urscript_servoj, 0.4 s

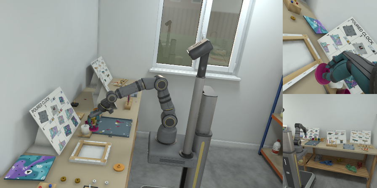R joints -3 13 13 101 -1 30 -3, 533 145 932, -1 1 -100, 95 32 -1, 11, tips 13 25 105, 17 50 106, 3 48 105. Torso joints 447. Base. Camera 228 1388 1625, 2 -94 -34, -99 -6 9
servoj([-0.0533, 0.2330, 0.2254, 1.7580, -0.0112, 0.5175, -0.0551])
rq_move(220)
set_thumb([0.013, 0.025, 0.105])
set_index([0.017, 0.050, 0.106])
set_middle([0.003, 0.048, 0.105])
set_torso([0.447])
set_base([0.000, 0.000, 0.0000])

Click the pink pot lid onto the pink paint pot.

servoj([0.0538, 0.3528, 0.1245, 1.5906, -0.0100, 0.5585, -0.0507])
rq_move(255)
set_thumb([0.014, 0.040, 0.100])
set_index([0.016, 0.037, 0.101])
set_middle([0.003, 0.043, 0.103])
